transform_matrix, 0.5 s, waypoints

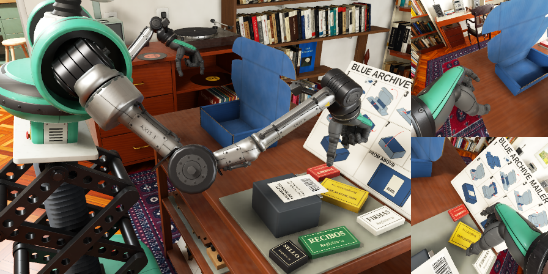R 599 -409 861, -1 -1 -100, 90 43 -1, 65, tips 15 -8 124, 15 100 126, 6 43 74, -10 40 66, -22 39 60. L 502 274 891, -8 -47 -88, -99 16 0, 44, tips 15 -6 124, 15 -87 126, 6 -43 74, -10 -40 66, -21 -39 60. Base. Camera -4 -962 1298, 37 81 -46, 91 -42 -2
right matrix: -0.433 0.901 -0.009 0.599 0.901 0.433 -0.012 -0.409 -0.007 -0.013 -1.000 0.861; gripper: 0.065; thumb: 0.015 -0.008 0.124; index: 0.015 0.100 0.126; middle: 0.006 0.043 0.074; ring: -0.010 0.040 0.066; little: -0.022 0.039 0.060
left matrix: -0.135 -0.988 -0.077 0.502 -0.871 0.155 -0.467 0.274 0.473 0.004 -0.881 0.891; gripper: 0.044; thumb: 0.015 -0.006 0.124; index: 0.015 -0.087 0.126; middle: 0.006 -0.043 0.074; ring: -0.010 -0.040 0.066; little: -0.021 -0.039 0.060
base: 0.000 0.000 0.000

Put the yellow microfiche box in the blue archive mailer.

right matrix: -0.442 0.897 -0.007 0.607 0.897 0.442 -0.012 -0.431 -0.008 -0.012 -1.000 0.860; thumb: 0.015 -0.008 0.125; index: 0.015 0.102 0.125; middle: 0.006 0.043 0.075; ring: -0.010 0.040 0.065; little: -0.021 0.039 0.059
left matrix: -0.133 -0.988 -0.078 0.502 -0.872 0.154 -0.465 0.274 0.471 0.006 -0.882 0.890; gripper: 0.043; index: 0.015 -0.088 0.125
